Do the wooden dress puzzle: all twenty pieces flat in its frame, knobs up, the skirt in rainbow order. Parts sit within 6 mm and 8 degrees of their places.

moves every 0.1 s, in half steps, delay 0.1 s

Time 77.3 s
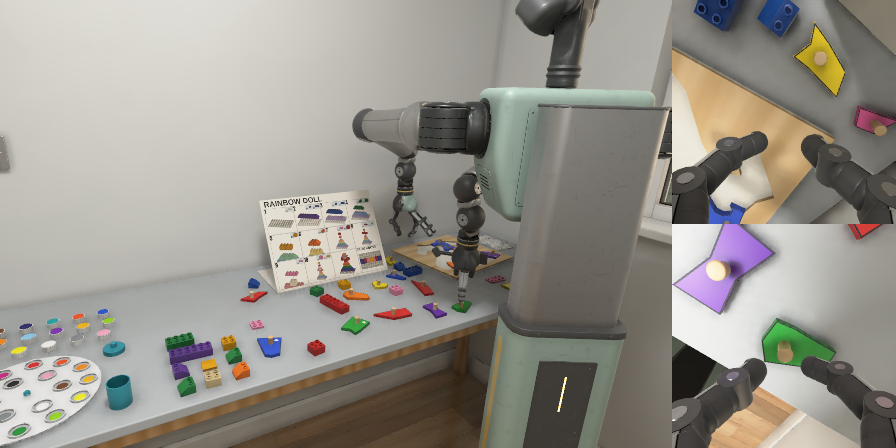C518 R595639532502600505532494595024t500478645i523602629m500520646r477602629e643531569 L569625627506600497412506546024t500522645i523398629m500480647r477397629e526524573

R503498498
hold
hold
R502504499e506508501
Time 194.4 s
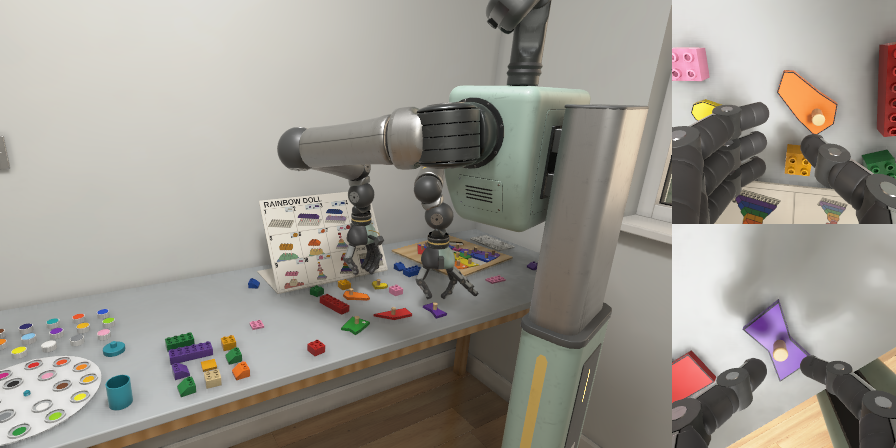C518 R575638529506600500600494495024t500478645i523602629m500520647r477603629e587537594 L524630551505600503413506452024t500522645i523480646m500480647r477480647e481532492

hold
R502504496
R501510494
R501516494
R501518497
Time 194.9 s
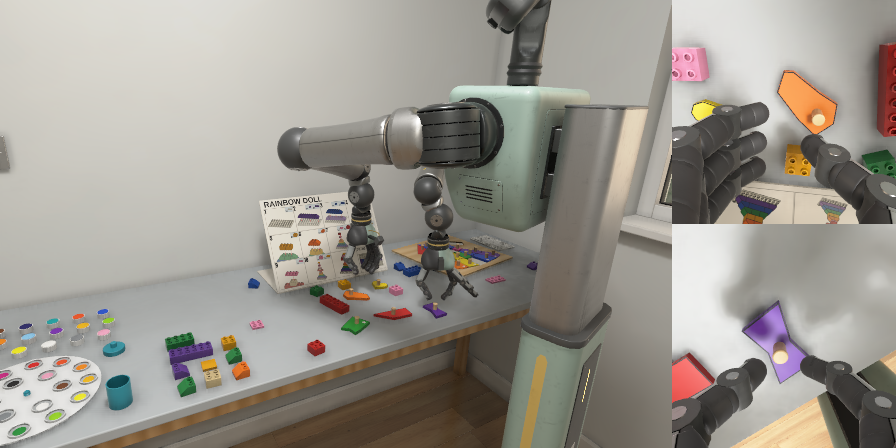C518 R576640529506600500600494495024t500478645i523602629m500520647r477603629e587538593 L524630551505600503413506452024t500522645i523480646m500480647r477480647e481532492

R501520497
R501520497
R502516496
R502512499
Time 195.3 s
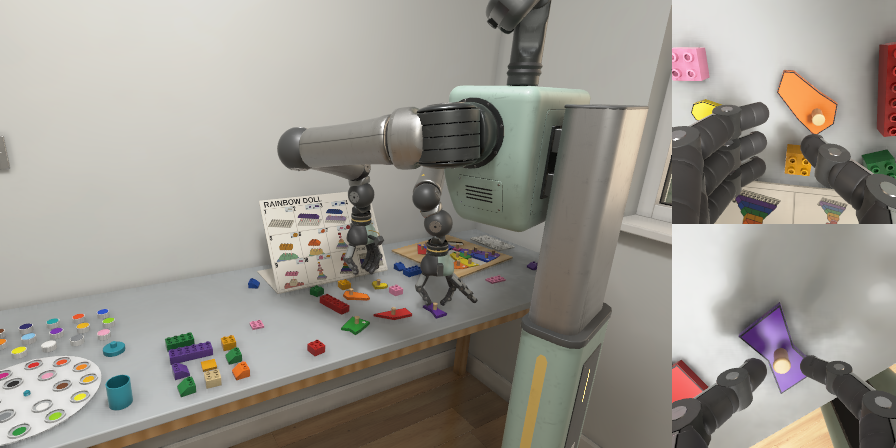C518 R575644528506600500600494495024t500478645i523602629m500520647r477603629e587542592 L524629551505600503413506452024t500522645i523480646m500480647r477480647e481532492

hold
hold
hold
Rt500503500m500496500
Rt500505500m500495500
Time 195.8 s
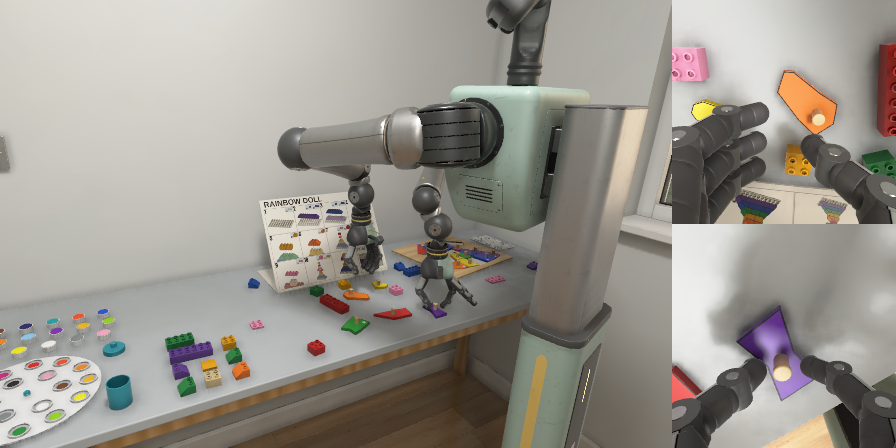C518 R576646528506600500600494495024t500478645i523602629m500520647r477603629e587543592 L524629551505600503413506452024t500522645i523480646m500480647r477480647e481532492

Rm500495500
Rt500505500m500495500
Rt500505500m500495500
Rt500505500m500495500
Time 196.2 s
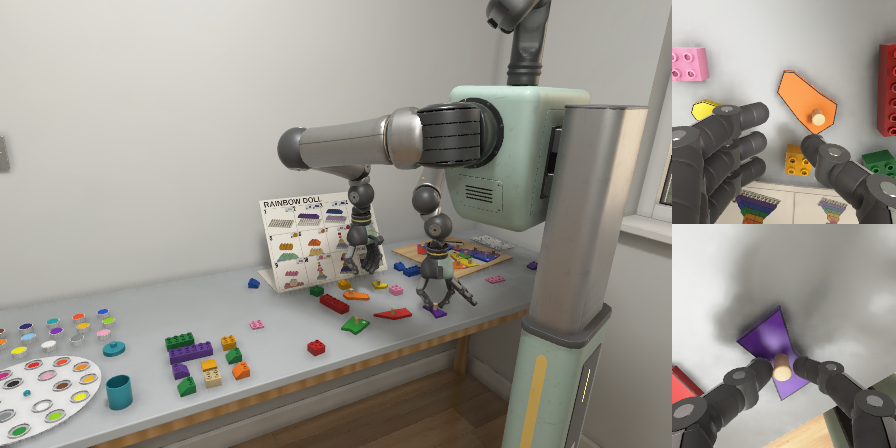C518 R576646528506600500600494495013t500483645i523602629m500514647r477603629e587543592 L524630551505600503413506452024t500522645i523480646m500480647r477480647e481532492

Rt500505500m500495500
Rt500502499m500496498
Rt500504498i500497503m500491496r500497503
Ri500494505r500493506
R502488499t500506498i500492506m500491497r500492506
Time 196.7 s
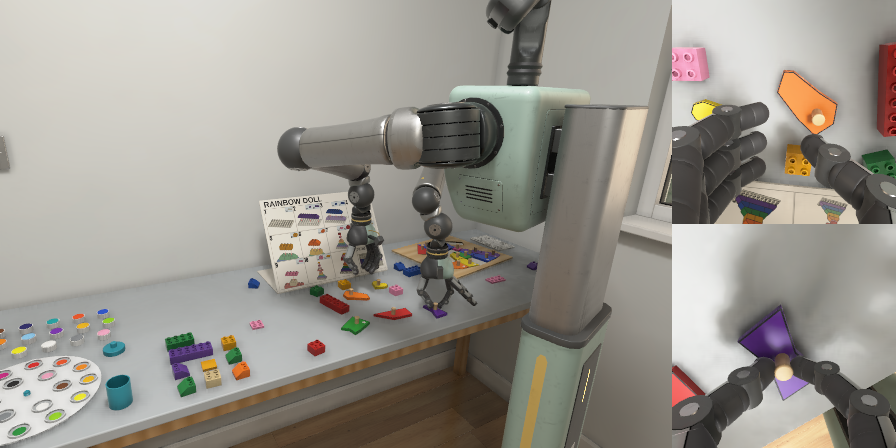C518 R575646528506600500600494495008t500485645i523602630m500511647r477602630e587543592 L524630551505600503413506452024t500522645i523480646m500480647r477480647e481532492

R502468499i500494505r500493506e493472504
R502448503i500494505r500494504
R504432509500502500500i500493505m500491496r500493504
R514440534500510500500i500497502r500495503
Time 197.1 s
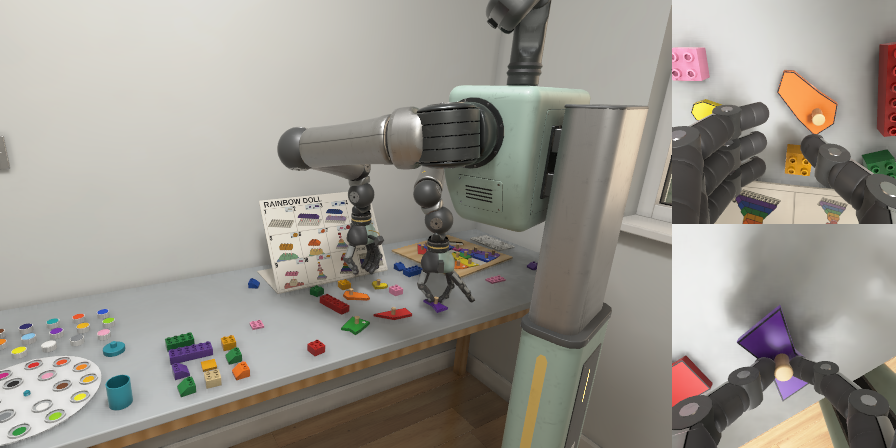C518 R576639529506600500600494495007t500486645i523594636m500511647r477593637e586538593 L524629551505600503413506452024t500522645i523480646m500480647r477480647e481532492

R527462571500518500500r500494503
R540484600500524500500i500499501r500494504
R545494614500530500500
R545498618500536500500
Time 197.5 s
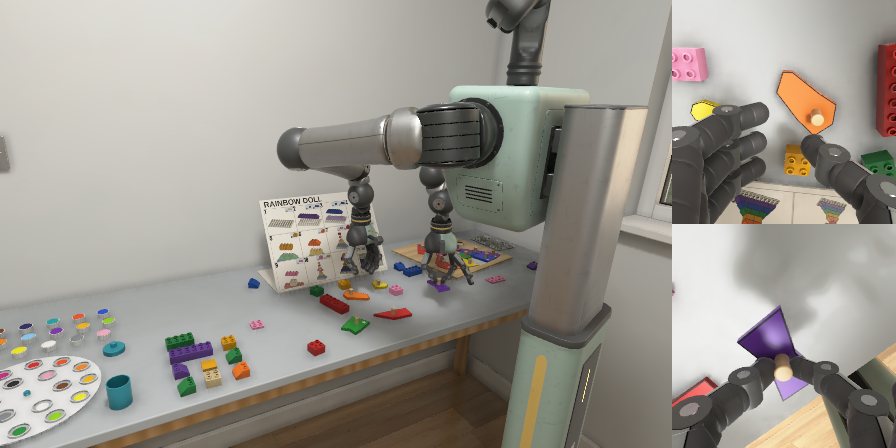C518 R580631542506600499598494483007t500486645i523591639m500511647r477586641e603528604 L524630551505600503413506452024t500522645i523480646m500480647r477480647e481532492

R542500618500540500500i500501499r500499500e655470531
R544500617502544499500e642474514
R542498618502546499500e630482500
R541498616500546500500r500499500e618484491
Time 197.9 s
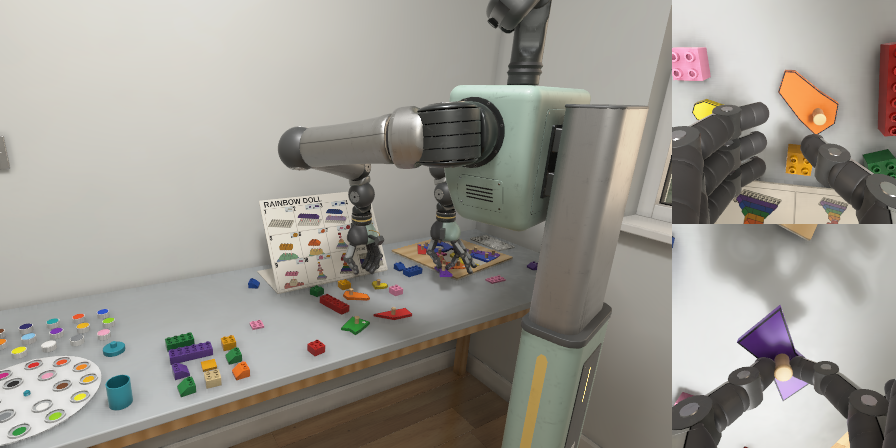C518 R590631569505600497589494455007t500486645i523588640m500511647r477583643e636523611 L525629551505600503413506452024t500522645i523480646m500480647r477480647e481532492

R542500618500546500500e597486485
R543500619502548499500
R542498618502546499500
R542498618502544499500
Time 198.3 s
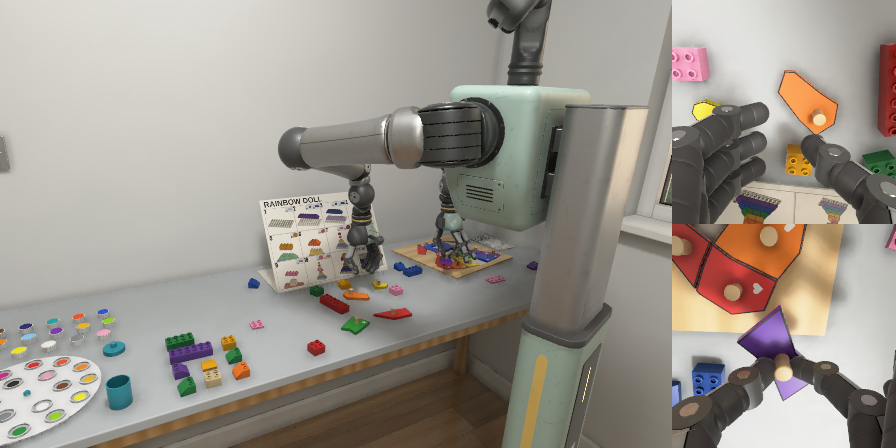C518 R600631595504600495568493427007t500486645i523587641m500511647r477582643e659520608 L525629551505600503413506452024t500522645i523480646m500480647r477480647e481532492

R543500619502544499500
R542500618502540499500
R542500618502536499500e501496497
R542506613502532499500e483496506
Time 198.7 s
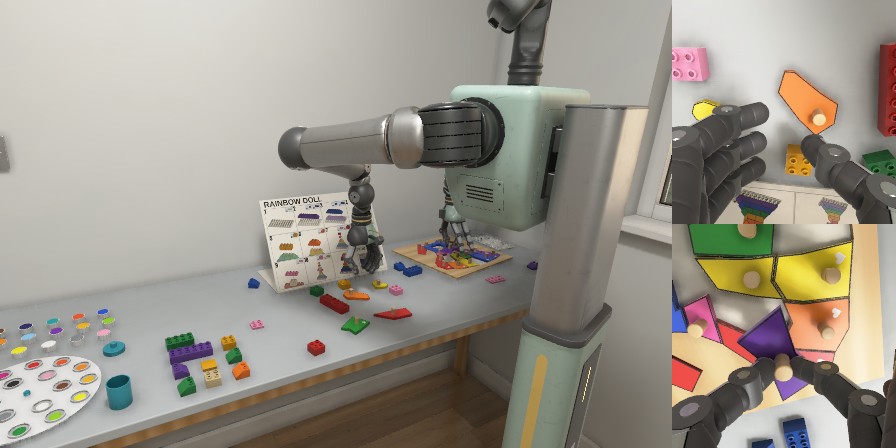C518 R609631622502600494541493409007t500486645i523587641m500511647r477582643e667520605 L525629551505600503413506452024t500522645i523480646m500480647r477480647e481532492

R536514600503526501500
R528526573503518501500
R513538535
R502536506502502499500
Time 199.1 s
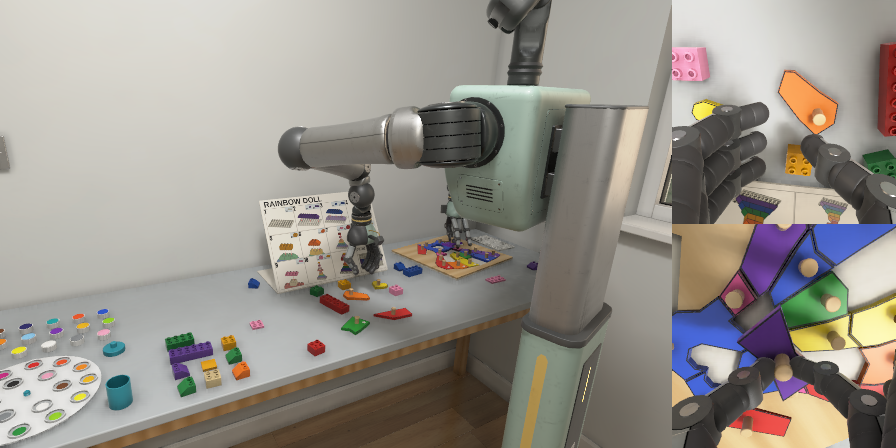C518 R617634643501600494522493403007t500486645i523587641m500511647r477582643e664521607 L525630551505600503413506452024t500522645i523480646m500480647r477480647e481532492

R501522497
R501508497
R501502497
hold
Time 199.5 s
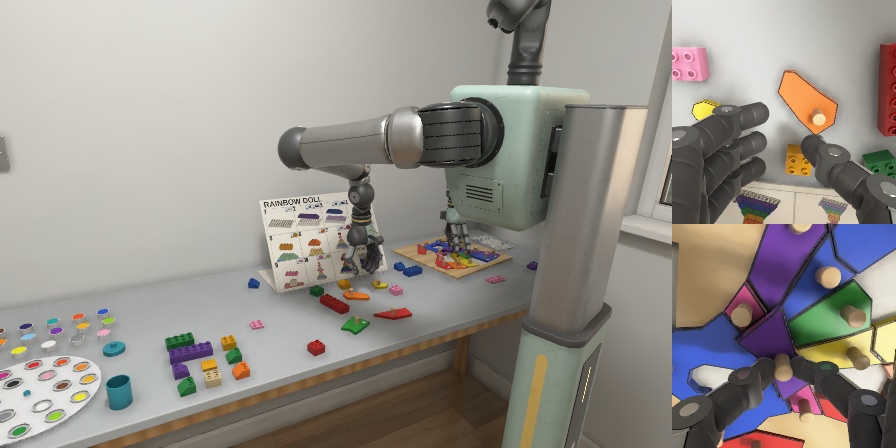C518 R618640645501600494521494402007t500486645i523587641m500511647r477582643e661523607 L525630551505600503413506452024t500522645i523480646m500480647r477480647e481532492

hold
hold
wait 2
R500494496
hold
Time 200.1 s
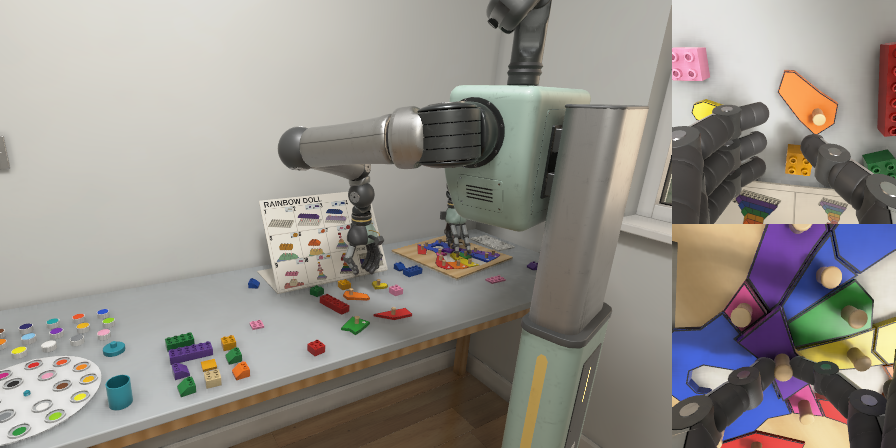C518 R618640645501600494521494402007t500486645i523587641m500511647r477582643e661524607 L525630551505600503413506452024t500522645i523480646m500480647r477480647e481532492

R498496497498500501500
hold
R501498497500500500500
R501498497503500501500
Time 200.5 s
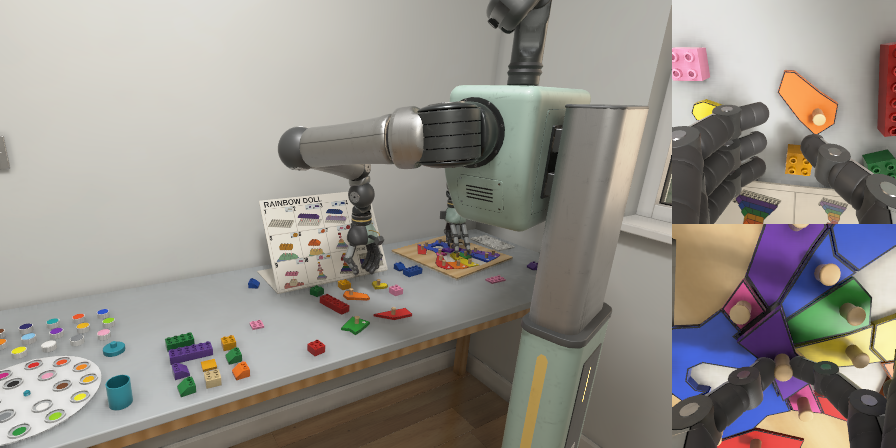C518 R617640644501600493521493403007t500486645i523587641m500511647r477582643e661523607 L525630551505600503413506452024t500522645i523480646m500480647r477480647e481532492

R499498498508504502500
R497498499514508503500
R500498496515506505500
R500500493512502504500
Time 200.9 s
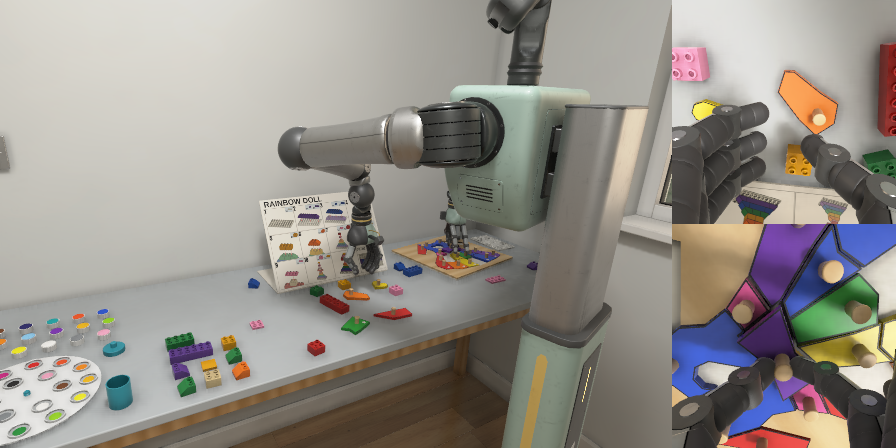C518 R617640645499600500518500402007t500486645i523587641m500511647r477582643e664523606 L525630551505600503413506452024t500522645i523480646m500480647r477480647e481532492

R501502494507500503500
R501504497
hold
hold
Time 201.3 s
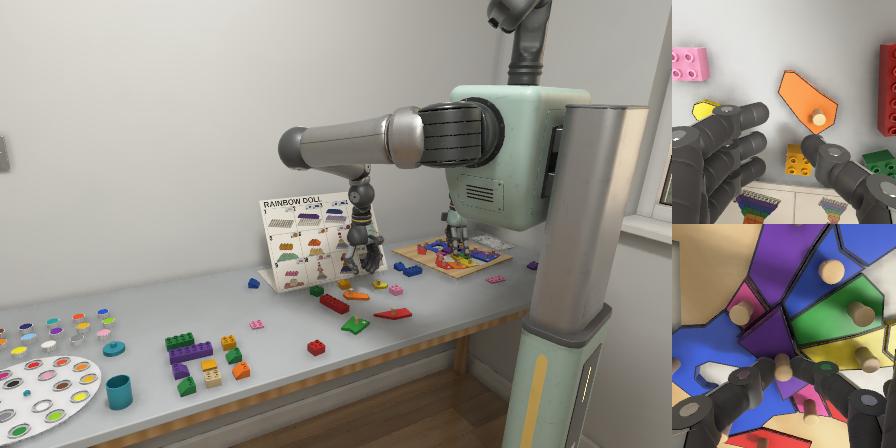C518 R617641644497600504518505402007t500486645i523587641m500511647r477582643e667524605 L525629551505600503413506452024t500522645i523480646m500480647r477480647e481532492

R500496496500498500500
R501496494500496500500
hold
R501498497497498499500
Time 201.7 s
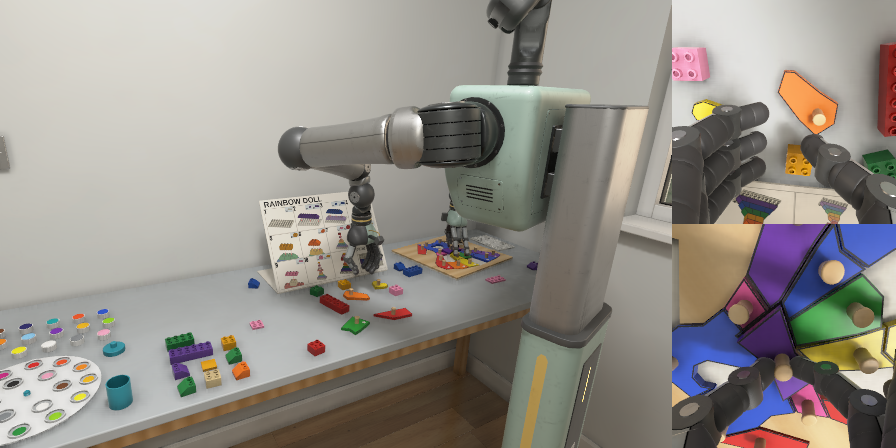C518 R617641644497600504519505402007t500486645i523587641m500511647r477582643e667524605 L525629551505600503413506452024t500522645i523480646m500480647r477480647e481532492

R500500500491498497500
R499502503487500494500
R497504502488500496500
R498502501491500497500
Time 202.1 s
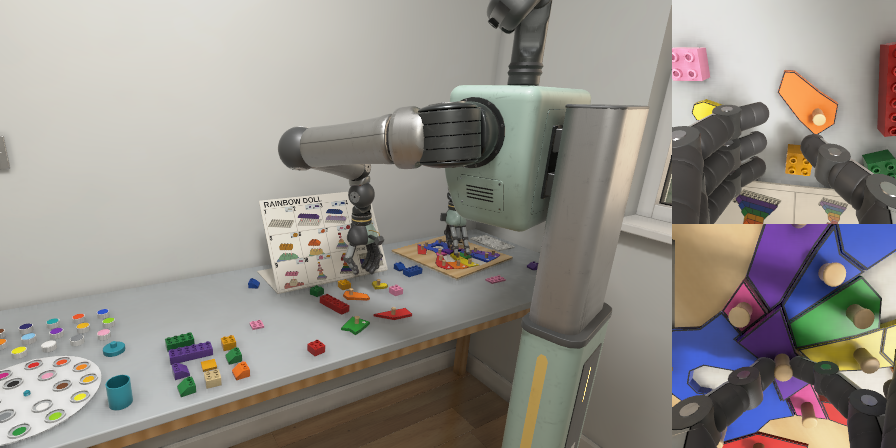C518 R617642645500600497520497402007t500486645i523587641m500511647r477582643e663524606 L525630551505600503413506452024t500522645i523480646m500480647r477480647e481532492

R502502499
R502502499
R502502499
hold
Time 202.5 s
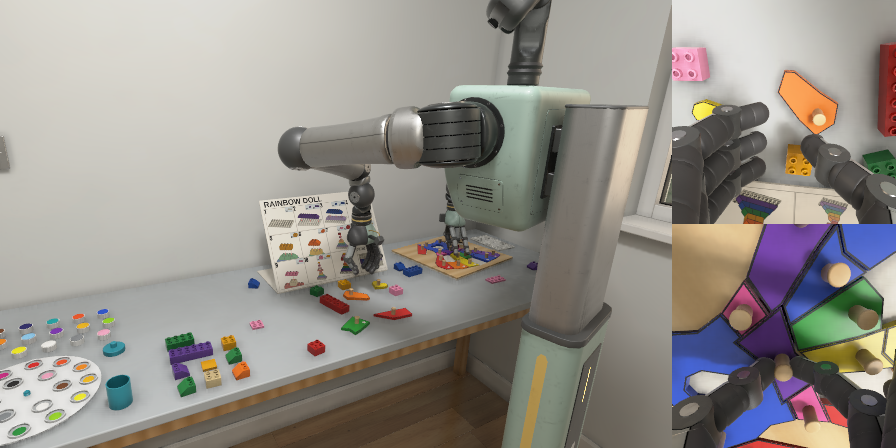C518 R617643645501600494520494402007t500486645i523587641m500511647r477582643e660525608 L525629551505600503413506452024t500522645i523480646m500480647r477480647e481532492

R501500497
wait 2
Rt500505498i500503498m500494498
Rt500502499i500501499m500498499
Rt500499500i500501500m500501500
hold
Rt500499500
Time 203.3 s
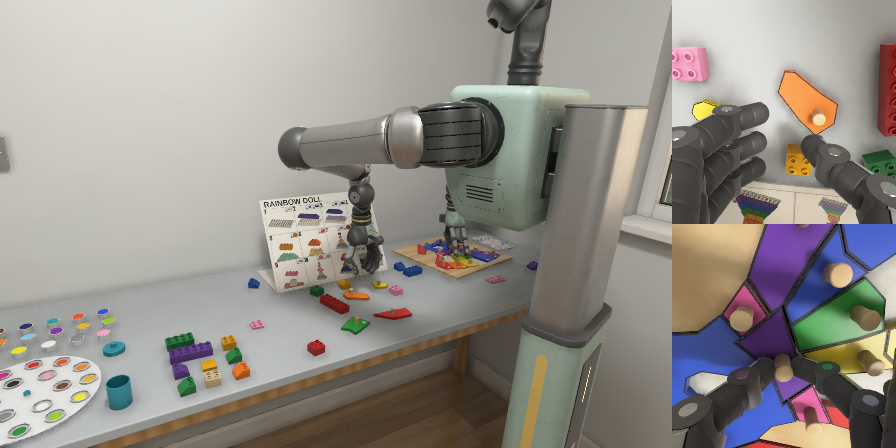C518 R617643645501600494520494402010t500485645i523586642m500512647r477582643e659525608 L525630551505600503413506452024t500522645i523480646m500480647r477480647e481532492

Rt500499500i500501500m500501500
Rt500496500m500503500r500501499
Rt500492500i500505496m500508500r500508496
Rt500491500i500506496m500507500r500512493
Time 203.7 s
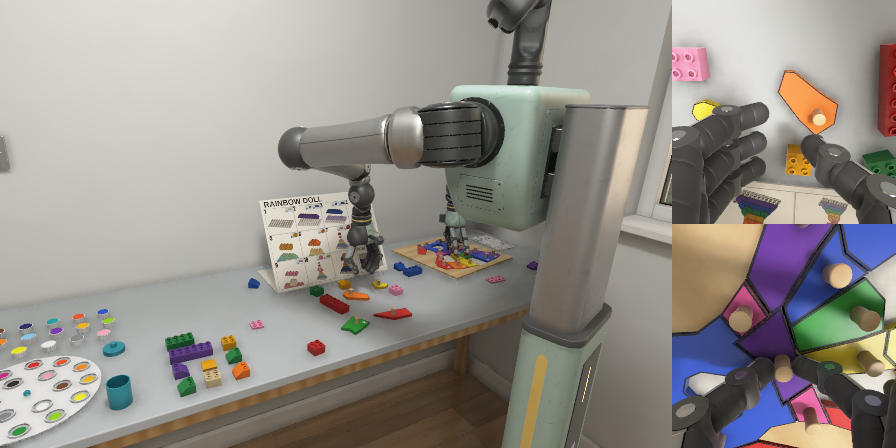C518 R617643645501600494520494402013t500483645i523587641m500514647r477582643e659525608 L525629551505600503413506452024t500522645i523480646m500480647r477480647e481532492

Rt500492500i500512491r500512493
Rt500493500r500511492
Ri500506495r500509493
R499494498t500497500i500504497r500507494 L498498497
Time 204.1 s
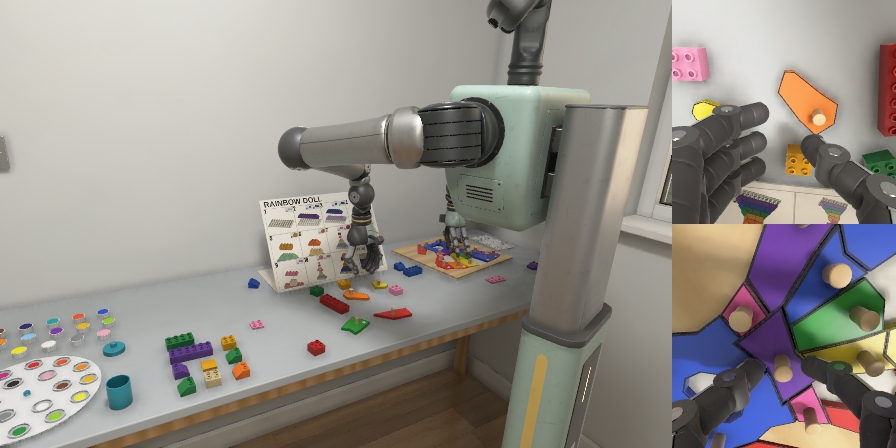C518 R617643645501600494520494402027t500475645i523596635m500520647r477597634e660525608 L525629551505600503413506452024t500522645i523480646m500480647r477480647e481532492

R499478498i500504497 L480494491
R500458496t500503501 L454490484
R496442493t500504501i500504496 L421486473
R488436484t500504500i500504496r500501500 L398482463
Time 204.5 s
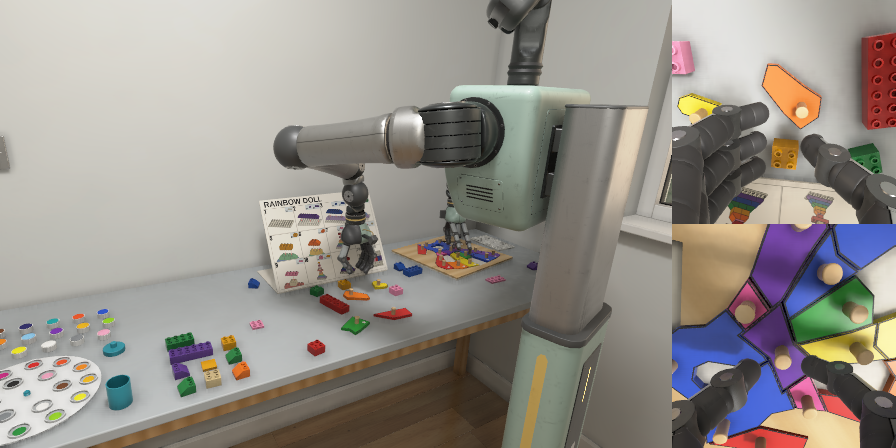C518 R617638645501600494520494402028t500474645i523599632m500520647r477602629e661523607 L518628549505600503412506452024t500522645i523480646m500480647r477480647e479531489

R462454460t500503500i500503497 L405482466
R438482437e480492506 L430486476
R424498423e463494512 L459492488
R415500416 L481496493500500500500
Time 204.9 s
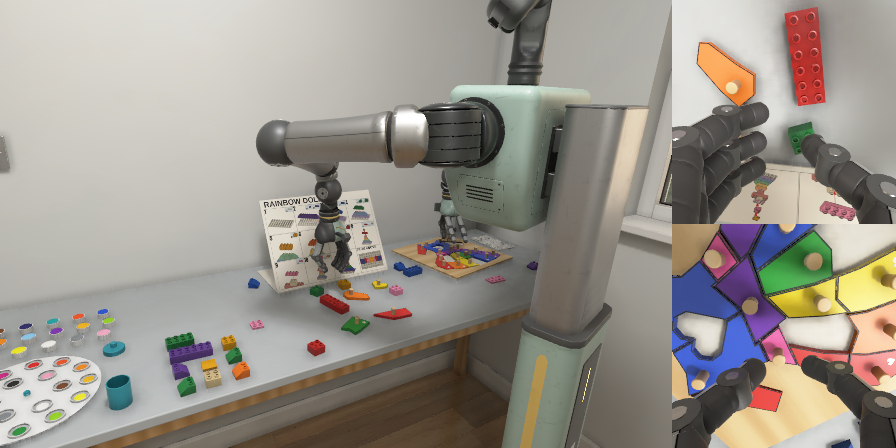C518 R607630635501600494520494402025t500478645i523602629m500520647r477603629e663520607 L500625544505600503413506452024t500522645i523480646m500480647r477480647e472528477

R412500411 L495498496
R413500409
R413500409
R413502409e417506511
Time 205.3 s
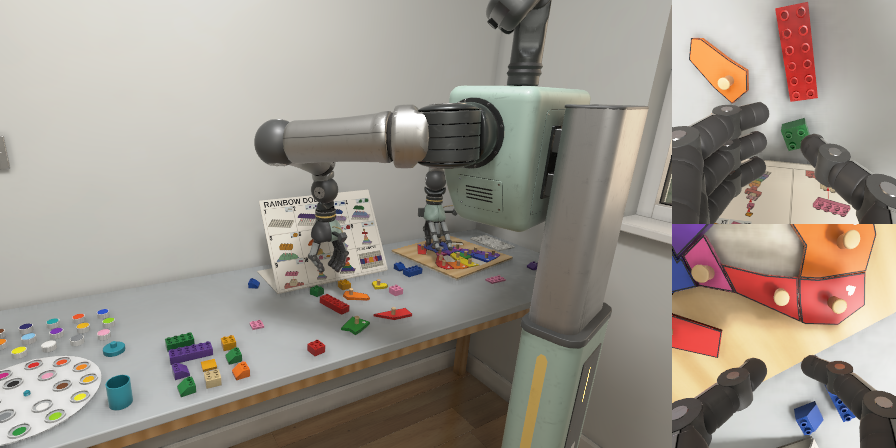C518 R588631617501600494520494402024t500478645i523602629m500520647r477603629e652521610 L498625543506600503412506452024t500522645i523480646m500480647r477480647e471527476

R411502410
R412502411
R413502413
R412500411 L501498497
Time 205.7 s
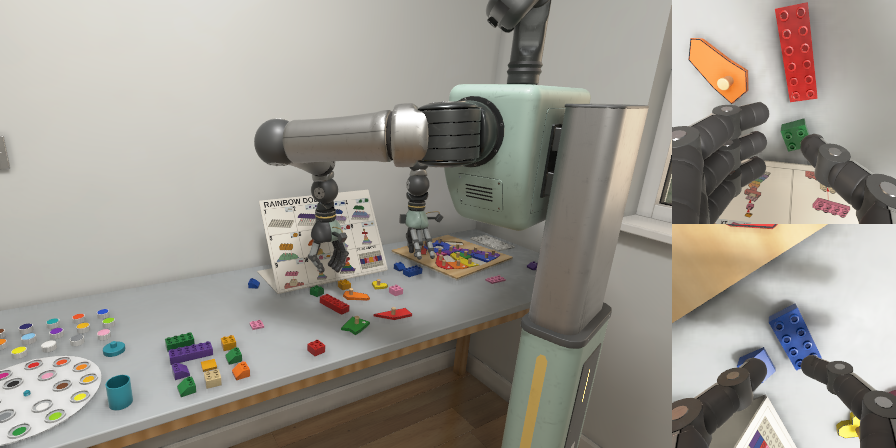C518 R569632598501600494520494402024t500478645i523602629m500520647r477603629e634523611 L498625543506600503413506452024t500522645i523480646m500480647r477480647e471527476

R412500411e394516483
R415502412e391514475
R414506415e397516469
R420512420500500500500
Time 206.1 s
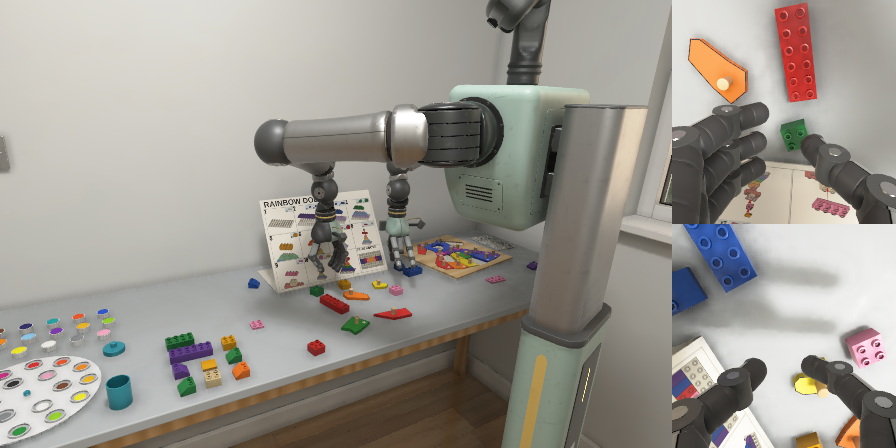C518 R550633579501600494520494402024t500478645i523602629m500520647r477603629e612526608 L498625543506600503413506452024t500522645i523480646m500480647r477480647e471527476

R442518440
R463520462
R484516482
R496510493
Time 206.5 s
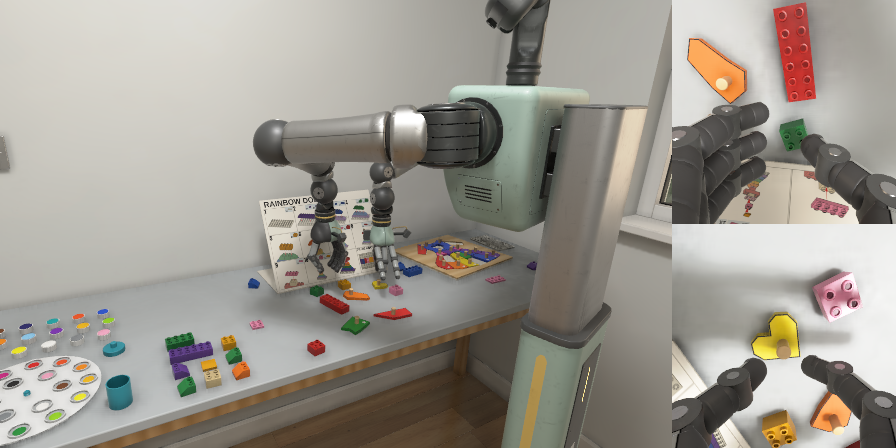C518 R538637567502600494520494402024t500478645i523602629m500520647r477603629e596531601 L498625543506600503413506452024t500522645i523480646m500480647r477480647e471527476

hold
hold
hold
hold
hold
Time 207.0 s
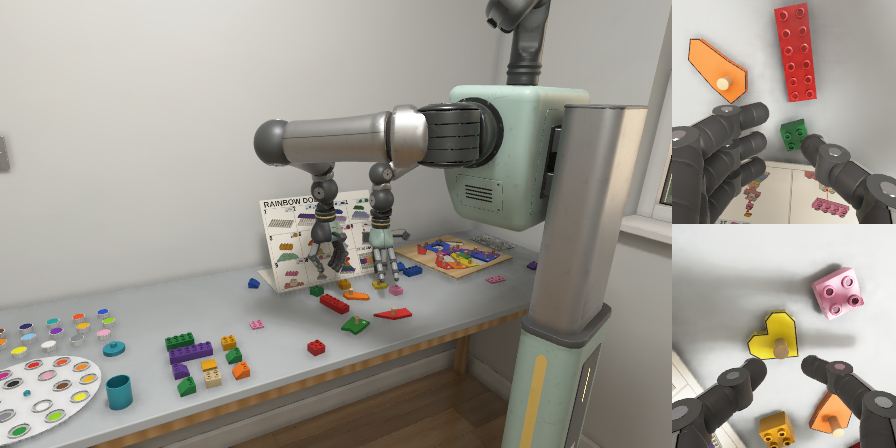C518 R538638567501600494520494402024t500478645i523602629m500520647r477603629e596532600 L498625543506600503413506452024t500522645i523480646m500480647r477480647e471527476

R503500501
R504500502
hold
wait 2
R502504496
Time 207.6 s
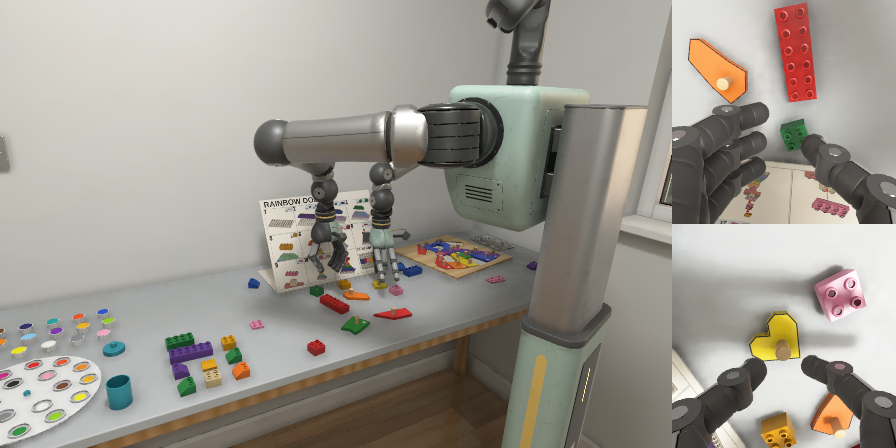C518 R538638567501600494520494402024t500478645i523602629m500520647r477603629e596532600 L498625543506600503413506452024t500522645i523480646m500480647r477480647e471527476

R502510496
R502514496
R501516497
R501520497
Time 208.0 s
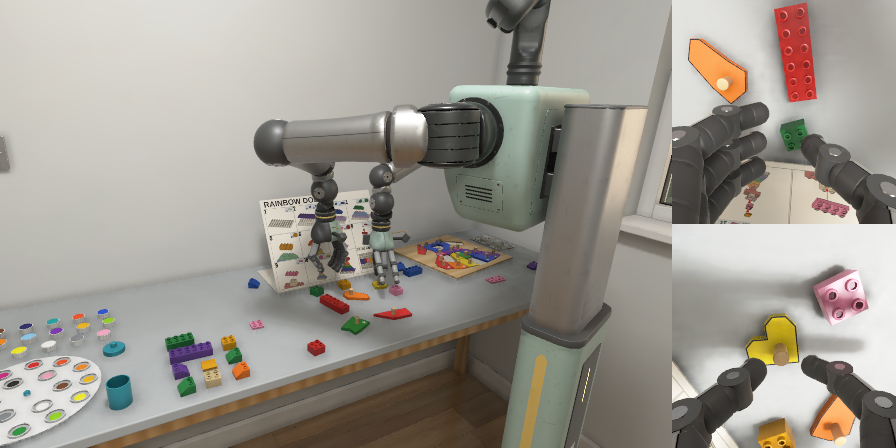C518 R538641567501600494520494402024t500478645i523602629m500520647r477603629e596533600 L498625543506600503413506452024t500522645i523480646m500480647r477480647e471527476

R502520499
R502516499
R502510499
R502504499
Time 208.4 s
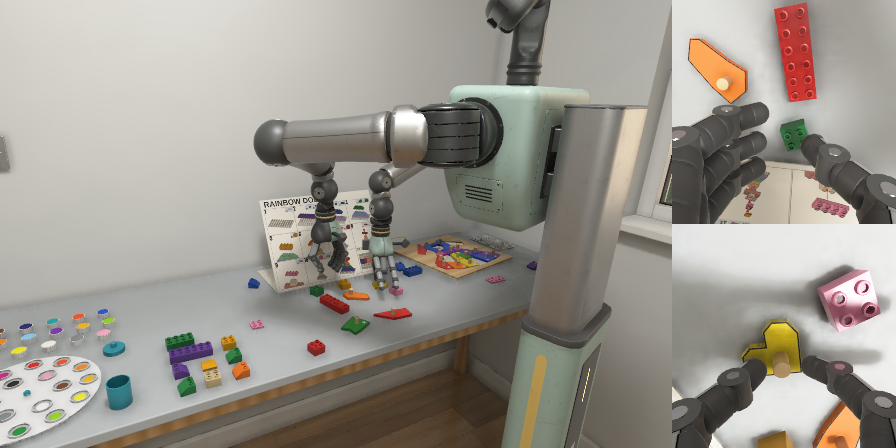C518 R538645567501600494520494402024t500478645i523602629m500520647r477603629e595536599 L498625543506600503413506452024t500522645i523480646m500480647r477480647e471527476

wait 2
Rt500502500m500498500
Rt500506500m500494500
R502500499
Rt500506500m500494500
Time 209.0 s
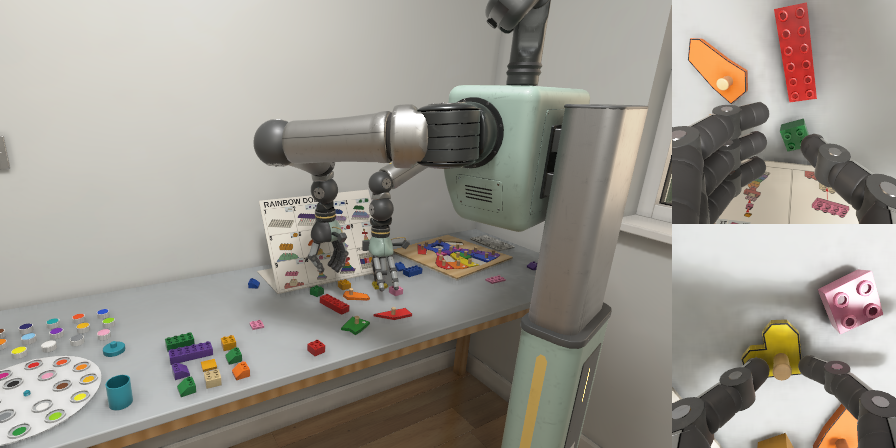C518 R538645567501600494520494402018t500481645i523602629m500517647r477603629e595536599 L498625543506600503413506452024t500522645i523480646m500480647r477480647e471527476

Rt500506500m500494500
Rt500506500m500494500
Rt500503500m500497500
Rt500503498i500499501m500494497r500499501
R502496499t500505497i500495504m500490495r500496503
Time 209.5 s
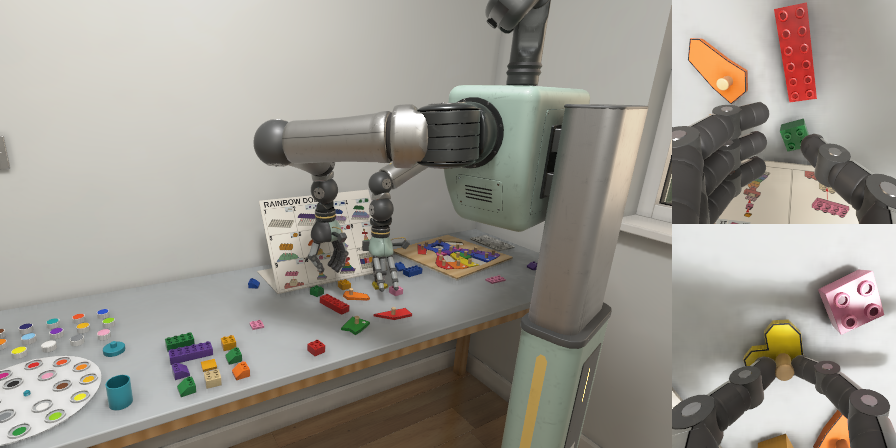C518 R538645567501600494520494402009t500486646i523602629m500513648r477603629e595536599 L498625543506600503413506452024t500522645i523480646m500480647r477480647e471527476

R502480499i500494505r500493506
R502460499t500507498i500494505r500494505
R505442504500498500500i500494505m500491497r500494505
R513434513500496500500i500493505r500494505e511456514
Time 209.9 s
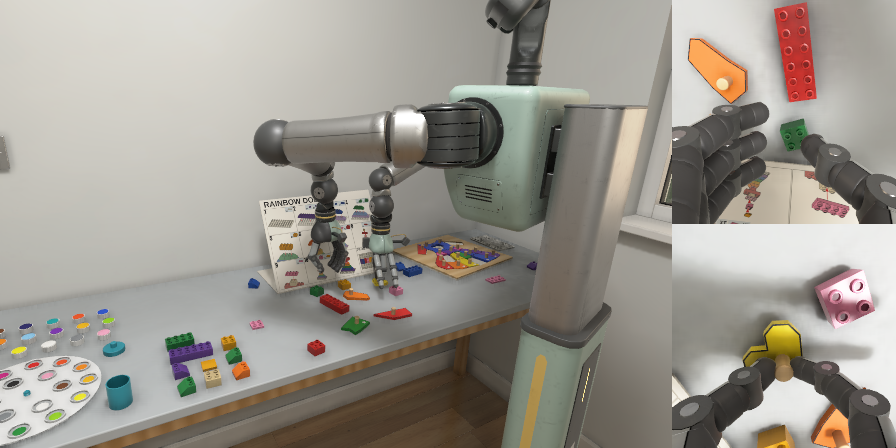C518 R538641567501600494520494402007t500486645i523597634m500511646r477597634e595534600 L498625543506600503413506452024t500522645i523480646m500480647r477480647e471527476

R532450539500488500500i500493504
R554472565500480500500i500493504
R570488583500474500500i500493504
R574496590500470500500
